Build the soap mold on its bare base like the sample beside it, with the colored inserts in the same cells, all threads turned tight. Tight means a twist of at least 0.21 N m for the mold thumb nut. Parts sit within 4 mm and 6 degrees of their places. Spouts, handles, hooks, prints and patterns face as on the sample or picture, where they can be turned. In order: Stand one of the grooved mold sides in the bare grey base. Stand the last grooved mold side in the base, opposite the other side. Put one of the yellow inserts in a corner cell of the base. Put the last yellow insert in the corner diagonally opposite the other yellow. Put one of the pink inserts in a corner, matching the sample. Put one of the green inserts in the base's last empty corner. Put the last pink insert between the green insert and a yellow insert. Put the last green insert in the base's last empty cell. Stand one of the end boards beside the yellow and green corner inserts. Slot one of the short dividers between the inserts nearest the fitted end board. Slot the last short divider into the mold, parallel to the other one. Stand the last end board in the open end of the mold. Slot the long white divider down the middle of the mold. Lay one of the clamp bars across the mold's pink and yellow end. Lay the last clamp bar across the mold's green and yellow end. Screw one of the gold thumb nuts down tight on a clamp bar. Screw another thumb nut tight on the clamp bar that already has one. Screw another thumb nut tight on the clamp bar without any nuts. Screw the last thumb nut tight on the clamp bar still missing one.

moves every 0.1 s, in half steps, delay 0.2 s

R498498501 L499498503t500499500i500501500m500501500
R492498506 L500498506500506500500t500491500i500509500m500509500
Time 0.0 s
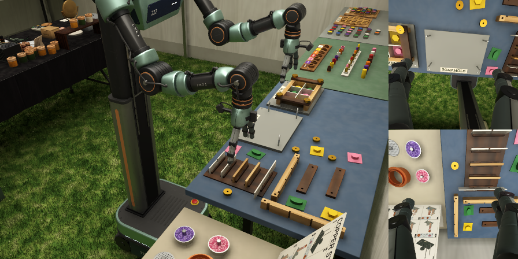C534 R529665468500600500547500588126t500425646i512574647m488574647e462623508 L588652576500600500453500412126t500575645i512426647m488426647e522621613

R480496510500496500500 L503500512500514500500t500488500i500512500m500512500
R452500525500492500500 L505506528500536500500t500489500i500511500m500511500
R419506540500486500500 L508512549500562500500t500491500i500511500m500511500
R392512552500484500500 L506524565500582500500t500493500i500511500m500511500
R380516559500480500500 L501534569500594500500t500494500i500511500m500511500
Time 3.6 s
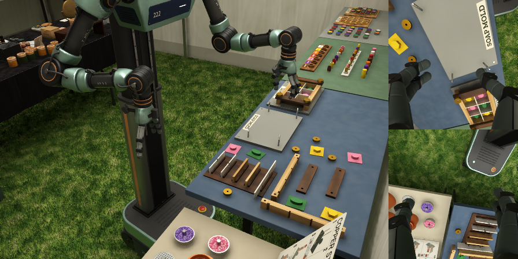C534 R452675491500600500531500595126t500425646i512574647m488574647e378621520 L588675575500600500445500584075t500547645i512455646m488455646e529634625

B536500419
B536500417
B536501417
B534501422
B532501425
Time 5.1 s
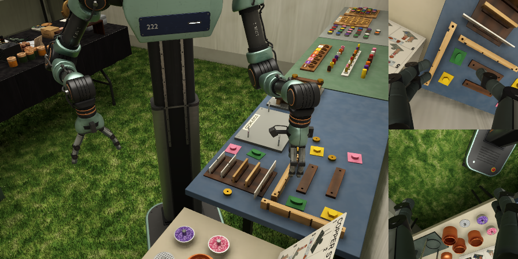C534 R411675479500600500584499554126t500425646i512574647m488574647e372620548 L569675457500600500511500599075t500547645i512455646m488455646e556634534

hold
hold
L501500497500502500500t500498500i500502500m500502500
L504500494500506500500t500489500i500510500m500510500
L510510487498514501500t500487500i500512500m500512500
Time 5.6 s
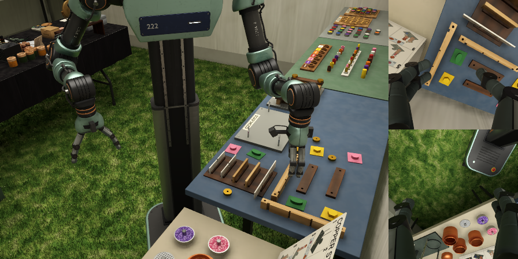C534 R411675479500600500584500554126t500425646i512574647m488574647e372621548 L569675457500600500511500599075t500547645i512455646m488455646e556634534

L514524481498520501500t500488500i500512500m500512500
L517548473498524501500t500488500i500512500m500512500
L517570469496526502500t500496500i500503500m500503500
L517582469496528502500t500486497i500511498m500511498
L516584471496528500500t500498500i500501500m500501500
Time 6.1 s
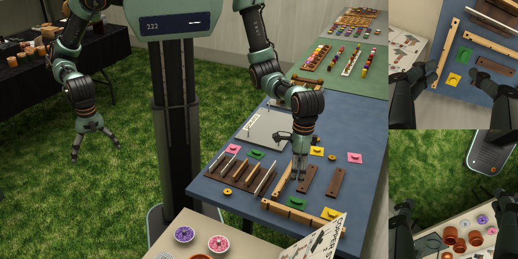C534 R411675479500600500584500554126t500425646i512574647m488574647e372621548 L572681453500600499524501597048t500533645i512468647m488468647e557633530

L515580474496526500500t500488497i500510498m500510498
L514572477496524502500t500502502i500500501m500500501
L510550483498516501500t500494499i500505499m500505499
L507528491498510501500t500505502i500498501m500498501
L503510497
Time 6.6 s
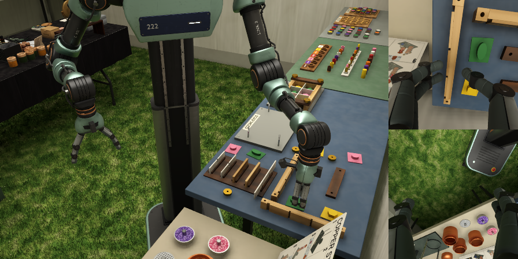C534 R411675479500600500584500554126t500425646i512574647m488574647e372621548 L577702445498600497547504588028t500522644i512477645m488477645e557630522

hold
hold
hold
hold
hold
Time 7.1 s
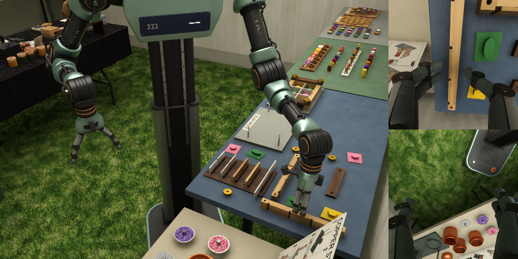C534 R411675479500600500584500554126t500425646i512574647m488574647e372621548 L577706443497600496550504586034t500526646i512475646m488475646e557628519

L500498500
hold
L500498500
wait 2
L501516502
L501536502t500495500i500504500m500504500
L501544502t500488500i500511500m500511500
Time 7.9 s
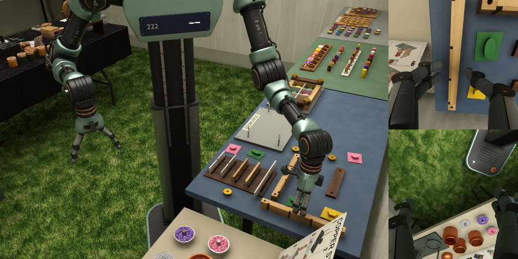C534 R411675479500600500584500554126t500425646i512574647m488574647e372621548 L577706443497600497550504586034t500526646i512475646m488475646e557628519

L500538500t500488500i500512500m500512500
L499526503t500496498i500503499m500503499
L499516503t500488495i500508497m500508497
Lt500480490i500514494m500514494
Lt500476488i500519492m500519492
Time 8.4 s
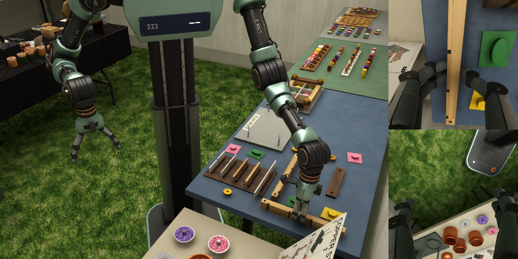C534 R411675479500600500584500554126t500425646i512574647m488574647e372621548 L578716443497600497550504586018t500518645i512483646m488483646e556626514

Lt500474486i500521491m500521491
Lt500473485i500522490m500522490
hold
L501490502t500474486
L501476502
L501448502
L499422509499502498500
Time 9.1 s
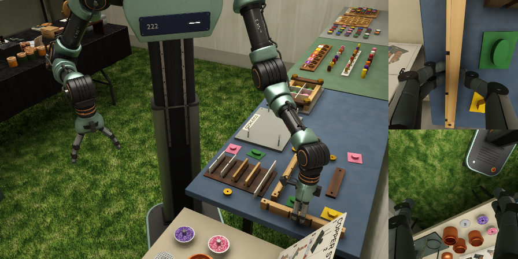C534 R411675479500600500584500554126t500425646i512574647m488574647e372621548 L577716443497600497550504586014t500515644i512484646m488484646e556626514

L495410528499506498500
L490412550502510499500
L486416571503516501500
L483416588502520499500
L480420602502522499500
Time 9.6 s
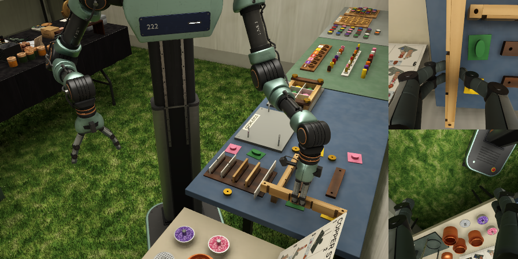C534 R411675479500600500584500554126t500425646i512574647m488574647e372621548 L576698448498600497554504584014t500515644i512484646m488484646e557631527

L477420616502526499500
L476430625502528499500
L474454630504530498500
L473478633504530498500
L474494624504528500500
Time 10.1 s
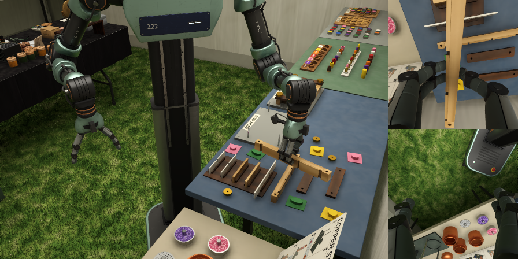C534 R411675479500600500584500554126t500425646i512574647m488574647e372621548 L571678474499600497570503571014t500515644i512484646m488484646e564634554

L476498614503526501500
L486500580502518499500
L491500545502510499500
L496500517
hold
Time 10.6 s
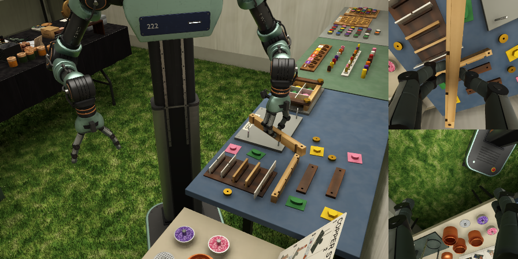C534 R411675479500600500584500554126t500425646i512574647m488574647e372621548 L564675504500600499585500553014t500515644i512484646m488484646e574622583

hold
L501498502
hold
hold
B499500501
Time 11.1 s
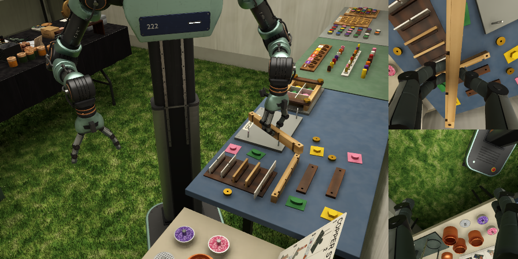C534 R411675479500600500584500554126t500425646i512574647m488574647e372621548 L564675506500600500586500552014t500515644i512484646m488484646e575621585

B492502508
Lt500475487i500523490m500523490 B478506522
B463511537
B451514548
B445515554
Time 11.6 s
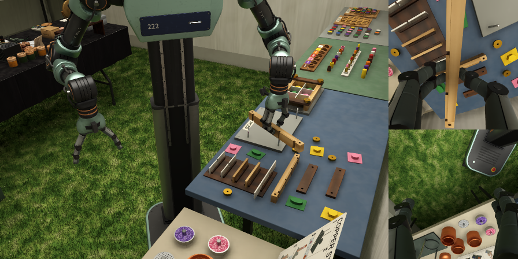C534 R413676479500600501583499556126t500425646i512574647m488574647e373621549 L565675511500600501584499554014t500515644i512484646m488484646e575620591

B446514553
B453512547
B464509537
B479505522
L497500484
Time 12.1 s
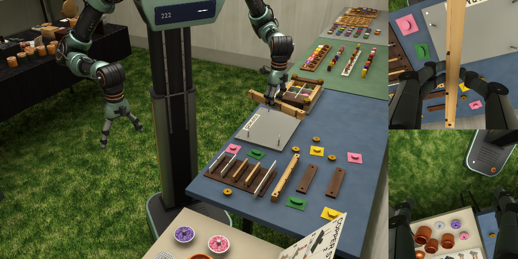C534 R430674501500600499571500571126t500425646i512574647m488574647e377621558 L574675560500600499573501568014t500515644i512484646m488484646e569620637

hold
hold
hold
hold
hold
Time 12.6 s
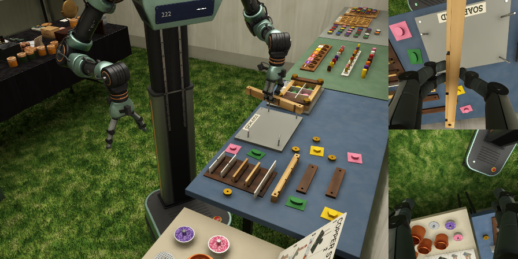C534 R432675501500600501568499573126t500425646i512574647m488574647e378621560 L574675565500600500570500571014t500515644i512484646m488484646e565621645

hold
hold
hold
L506504498500508500500
L512510502500522500500
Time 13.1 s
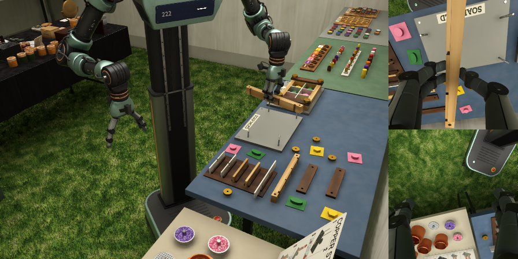C534 R432675503500600500568500573126t500425646i512574647m488574647e378621560 L574675567500600500570500571014t500515644i512484646m488484646e565621645

L526522504498548501500
L537534506499572503500
L545542505499588503500
L551546502499596503500
L553546502499596503500
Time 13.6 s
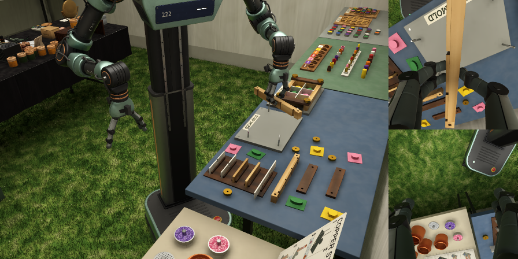C534 R432675502500600500568500573126t500425646i512574647m488574647e378621560 L578680567499600500589501545014t500515644i512484646m488484646e570618646

L551546502500594504500
L543546504501584502500
L532540504500564500500
L516526502500536500500
L505514502500516500500
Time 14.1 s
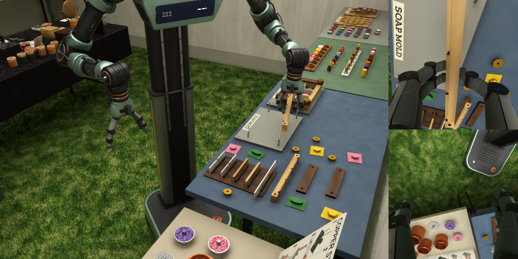C534 R432675502500600500568500573126t500425646i512574647m488574647e378621560 L592694568496600502591504460014t500515644i512484646m488484646e573619641

hold
L498500501
hold
hold
hold
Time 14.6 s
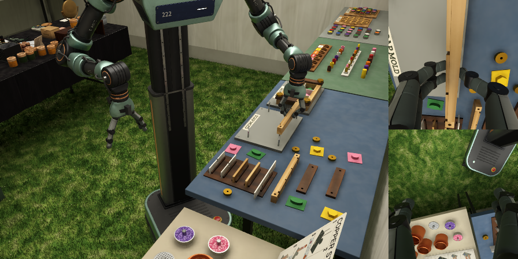C534 R432675502500600500568500573126t500425646i512574647m488574647e378621560 L594697568496600502586504449014t500515644i512484646m488484646e572620640

L499502503
L499506503
L499512503
L500514500
hold
hold
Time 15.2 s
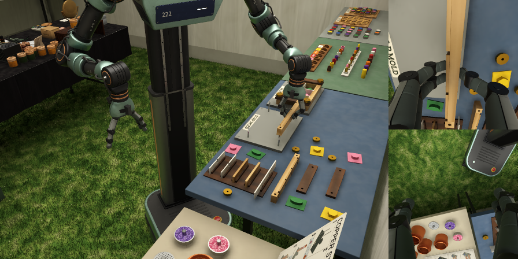C534 R432675502500600500568500573126t500425646i512574647m488574647e378621560 L594699568496600502586504450014t500515644i512484646m488484646e571621640

L499498503
Lt500475488i500523489m500523489
L499500503
L499508503
L499518503
L500524500
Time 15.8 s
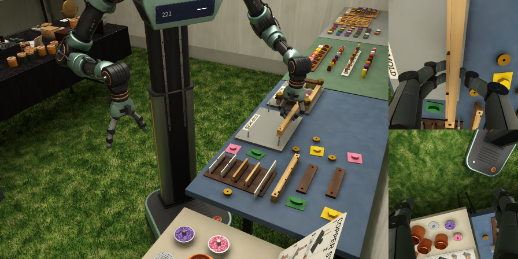C534 R432675502500600500568500573126t500425646i512574647m488574647e378621560 L594700568496600502586504450014t500515644i512484646m488485646e570622639

L500526500
L500526500
L498526501
L500526500
L499526503
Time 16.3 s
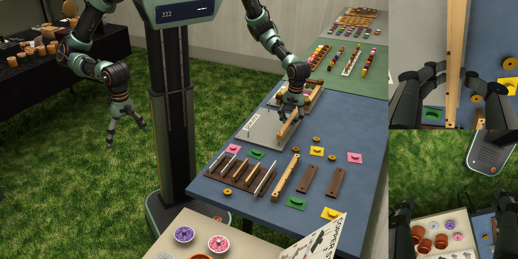C534 R432675502500600500568500573126t500425646i512574647m488574647e378621560 L594707568496600503586505450014t500515645i512485645m488485645e566625636

L499522503
L500516500
L500508500
hold
hold
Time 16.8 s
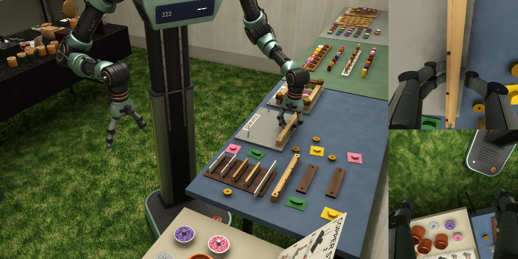C534 R432675502500600500568500573126t500425646i512574647m488574647e378621560 L594713568496600502586504450014t500515644i512485645m488485645e564627634

hold
Lt500487495i500512496m500512496
L499498503t500501500i500501500m500501500
Lt500502500i500499500m500499500
L501496502t500502500i500497500m500497500
L501492502t500503500i500496500m500496500
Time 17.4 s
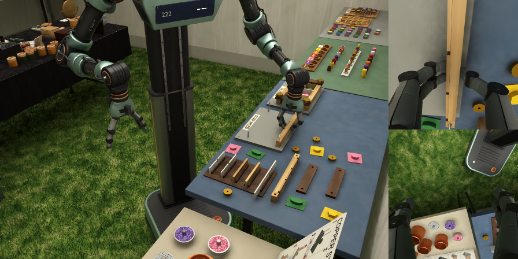C534 R432675502500600500568500573126t500425646i512574647m488574647e378621560 L594713568497600502586504450016t500517645i512484646m488484646e564627634

L500486500t500505500i500495500m500495500
L498472501t500505500
L499460498t500505500i500496500m500496500
L495452483t500504500i500496500m500496500
L487450460i500497501
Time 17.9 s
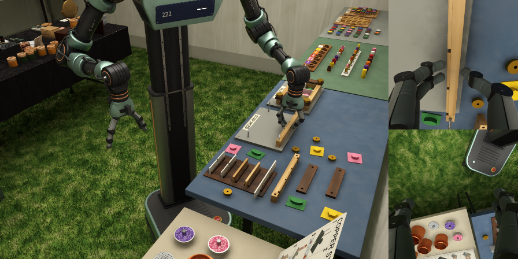C534 R432675502500600500568500573126t500425646i512574647m488574647e378621560 L594709568497600502586504450027t500523645i512478646m488478646e565626635

L480456422m500498501
L471470391
L466482373
L465492369
L466496367
